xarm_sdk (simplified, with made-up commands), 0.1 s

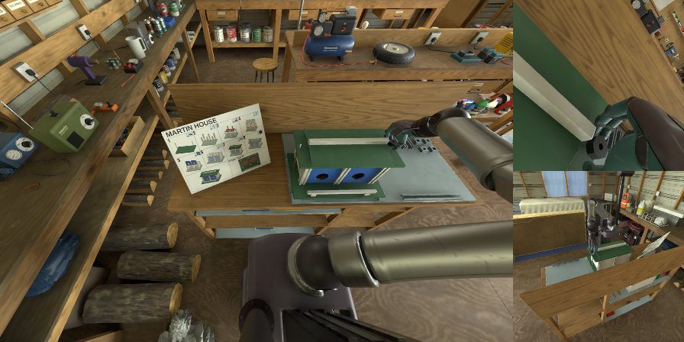R 502 -405 210, 2 -22 -97, 100 1 2, 36, tips 14 22 124, 24 72 125, 6 72 125, -10 41 62, -22 40 56. Base. Head 0 56. Camera 12 151 728, 56 0 -83, 0 -100 0
arm.set_servo_cartesian([502.0, -405.4, 209.5, 179.1, 12.9, 90.4])
arm.set_gripper_position(315)
arm.move_thumb(14.3, 21.6, 124.0)
arm.move_index(23.5, 72.3, 125.3)
arm.move_middle(6.5, 72.1, 125.5)
arm.move_ring(-10.3, 40.8, 61.8)
arm.move_little(-21.7, 39.8, 55.6)
base.move(0.0, 0.0, 0.0)
head.move(0.0, 56.0)

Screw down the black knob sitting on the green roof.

arm.set_servo_cartesian([502.5, -404.9, 210.5, 177.8, 10.3, 91.6])
arm.move_thumb(14.4, 21.7, 124.0)
arm.move_index(23.5, 71.8, 125.3)
arm.move_middle(6.4, 72.2, 125.4)
arm.move_ring(-10.4, 41.9, 63.2)
arm.move_little(-21.4, 39.5, 56.6)
